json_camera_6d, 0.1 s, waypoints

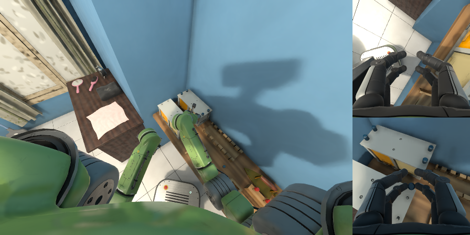R 111 -11 776, 33 -13 93, 88 39 -26, 13, tips 18 -14 146, 18 14 147, -18 15 147, -18 -15 147. L -137 176 741, -9 33 94, 43 -84 33, 20, tips 19 18 147, 18 -18 147, -18 -18 147, -18 18 146. Base. Camera 1653, 0 -55 -84
{"right": {"position": [0.111, -0.011, 0.776], "rotation": [0.329, -0.911, -0.248, 0.883, 0.390, -0.260], "gripper": 0.013, "thumb": [0.018, -0.014, 0.146], "index": [0.018, 0.014, 0.147], "middle": [-0.018, 0.015, 0.147], "ring": [-0.018, -0.015, 0.147]}, "left": {"position": [-0.137, 0.176, 0.741], "rotation": [-0.900, -0.430, 0.068, 0.427, -0.841, 0.334], "gripper": 0.020, "thumb": [0.019, 0.018, 0.147], "index": [0.018, -0.018, 0.147], "middle": [-0.018, -0.018, 0.147], "ring": [-0.018, 0.018, 0.146]}, "base": [0.000, 0.000, 0.000]}

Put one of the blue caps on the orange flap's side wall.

{"right": {"position": [0.076, -0.047, 0.787], "rotation": [0.250, -0.941, -0.228, 0.934, 0.297, -0.199], "gripper": 0.013, "thumb": [0.018, -0.015, 0.146], "index": [0.018, 0.014, 0.147], "middle": [-0.018, 0.009, 0.145], "ring": [-0.018, -0.010, 0.145]}, "left": {"position": [-0.137, 0.176, 0.741], "rotation": [-0.900, -0.430, 0.068, 0.427, -0.841, 0.333], "gripper": 0.021, "thumb": [0.019, 0.018, 0.147], "index": [0.018, -0.019, 0.146], "middle": [-0.018, -0.018, 0.147], "ring": [-0.018, 0.017, 0.146]}, "base": [0.000, -0.001, 0.001]}
